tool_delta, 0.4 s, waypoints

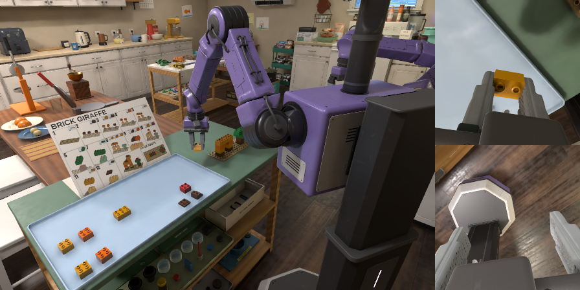R 502 327 1049, 0 100 0, 94 0 33, 94. L -89 496 944, 0 100 0, 100 0 -8, 31. Base. Camera 618, -1 46 89, 100 2 0

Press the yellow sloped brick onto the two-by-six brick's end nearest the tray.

R500500500 L594558489500501557491 B500500500
